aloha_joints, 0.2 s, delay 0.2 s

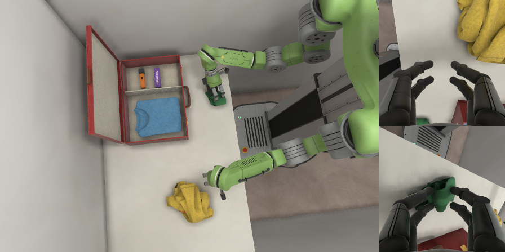R joints 9 -26 59 68 147 151 7, 387 -132 42, -17 49 -85, -30 80 52, 32, tips 18 -24 147, 18 24 147, -18 24 147, -18 -24 147. L joints 13 -30 88 49 128 137 -59, 454 282 111, 0 0 -100, 100 9 0, 33, tips 18 25 147, 18 -25 147, -18 -25 147, -18 25 147. Torso joints 738. Base. Camera 565 253 1257, -2 -19 -98, -99 11 -1
[0.220, -0.517, 1.540, 0.852, 2.236, 2.390, -1.038, 0.26, 0.018, 0.025, 0.147, 0.018, -0.025, 0.147, -0.018, -0.025, 0.147, -0.018, 0.025, 0.147, 0.165, -0.457, 1.028, 1.189, 2.572, 2.632, 0.123, 0.26, 0.018, -0.024, 0.147, 0.018, 0.024, 0.147, -0.018, 0.024, 0.147, -0.018, -0.024, 0.147, 0.738, 0.000, 0.000, 0.000]

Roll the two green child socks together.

[0.221, -0.517, 1.541, 0.852, 2.237, 2.390, -1.038, 0.27, 0.018, 0.024, 0.147, 0.018, -0.024, 0.147, -0.018, -0.024, 0.147, -0.018, 0.025, 0.147, 0.104, -0.515, 1.095, 1.260, 2.438, 2.615, 0.164, 0.33, 0.018, -0.029, 0.147, 0.018, 0.029, 0.147, -0.018, 0.029, 0.147, -0.018, -0.029, 0.147, 0.738, 0.000, 0.000, 0.000]
